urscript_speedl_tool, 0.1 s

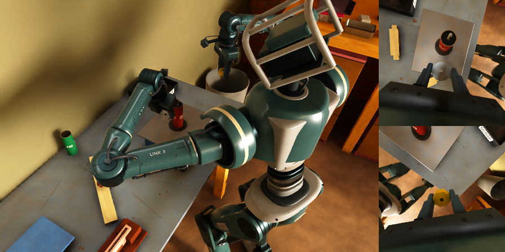R 147 694 994, -1 100 0, -36 0 93, 37. L -72 753 818, 17 94 31, 87 0 -49, 45. Base. Camera 991, 1 71 71, 100 -2 0

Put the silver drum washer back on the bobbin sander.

speedl(in_tool([0.000, 0.000, 0.000, 0.00, 0.00, 0.00]), a=5) # right
rq_move(252) # right
speedl(in_tool([0.209, 0.000, -0.041, 0.00, 0.00, 0.00]), a=5) # left
rq_move(175) # left
set_base([0.000, 0.000, 0.00])
